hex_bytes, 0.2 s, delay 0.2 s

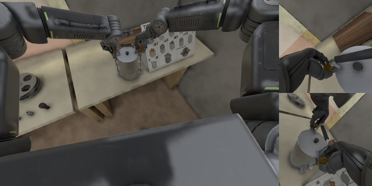R 7 410 488, 0 100 0, -79 0 61, 21, tips 12 22 104, 20 55 106, 6 56 105, -8 34 55, -18 33 50. L -149 410 466, 0 100 0, 62 0 -78, 20, tips 13 -22 105, 20 -55 106, 5 -55 106, -8 -34 55, -18 -33 50. Base. Camera 616, 0 89 45, 100 0 0

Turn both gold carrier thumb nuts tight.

8027FB7F380D802C7EF888138A97B37F47AE7DB8047AF7D78008007E780C8007F27FA8027F98017F8C82F728047CB7F07FA81E7FA7FF81B7FA80080080080D80D800800800800
